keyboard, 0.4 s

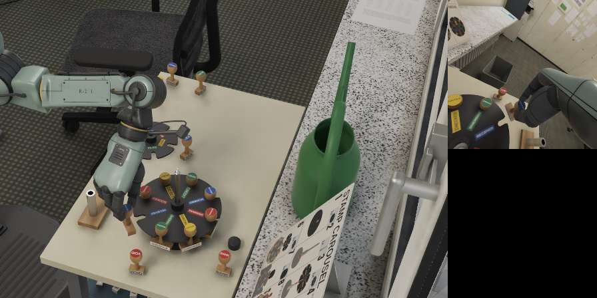R -161 1168 1000, 0 100 0, -48 0 -88, 10, tips 20 36 148, 21 75 150, 9 54 76, -14 51 67. Camera 2032, 3 70 71, 100 -4 0

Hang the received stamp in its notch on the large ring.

> f27 w12 e2 x10
